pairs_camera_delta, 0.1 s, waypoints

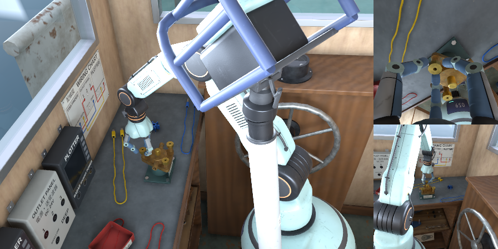R -160 91 1288, 5 76 65, 99 -13 8, 30, tips 0 -24 145, 20 11 145, -19 11 145. Base. Camera 1010, -5 -75 -66

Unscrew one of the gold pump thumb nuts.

position x=+0 y=+0 z=+1 rotation rx=+1.7 ry=+21.1 rz=+17.7 grip=-4 thumb thumb_x=+0 thumb_y=+3 thumb_z=+0 index index_x=-4 index_y=-2 index_z=-1 middle middle_x=+4 middle_y=-2 middle_z=-1 | base forward=+0 left=+0 turn_left=+0.0
